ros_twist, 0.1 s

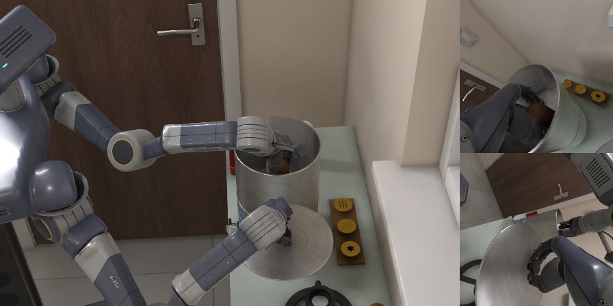R 527 -304 302, 50 2 -87, -4 100 0, 24, tips 15 27 124, 24 64 125, 5 66 124, -10 43 56, -22 41 51. L 591 -103 295, 0 1 -100, -67 -74 0, 47, tips 14 -15 124, 24 -77 125, 6 -77 125, -10 -40 61, -21 -39 56. Base. Camera 161 -1295 1569, 18 70 -69, 95 -30 -5

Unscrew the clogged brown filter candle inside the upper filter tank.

right_twist: {linear: {x: 0.000, y: 0.000, z: 0.000}, angular: {x: 0.00, y: 0.00, z: 0.00}}
right_gripper: {position: 0.009}
right_thumb: {thumb_x: 0.000, thumb_y: 0.000, thumb_z: 0.000}
right_index: {index_x: 0.000, index_y: 0.000, index_z: 0.000}
right_middle: {middle_x: 0.000, middle_y: 0.000, middle_z: 0.000}
right_ring: {ring_x: 0.000, ring_y: 0.000, ring_z: 0.000}
right_little: {little_x: 0.000, little_y: 0.000, little_z: 0.000}
left_twist: {linear: {x: -0.005, y: -0.003, z: -0.003}, angular: {x: -0.01, y: 0.00, z: -1.49}}
left_gripper: {position: 0.056}
left_thumb: {thumb_x: 0.001, thumb_y: 0.028, thumb_z: 0.000}
left_index: {index_x: 0.000, index_y: -0.010, index_z: 0.000}
left_middle: {middle_x: 0.000, middle_y: -0.010, middle_z: 0.000}
left_ring: {ring_x: 0.001, ring_y: 0.001, ring_z: 0.015}
left_little: {little_x: -0.002, little_y: 0.000, little_z: 0.009}
cmd_vel: {linear: {x: 0.000, y: 0.000}, angular: {z: 0.00}}
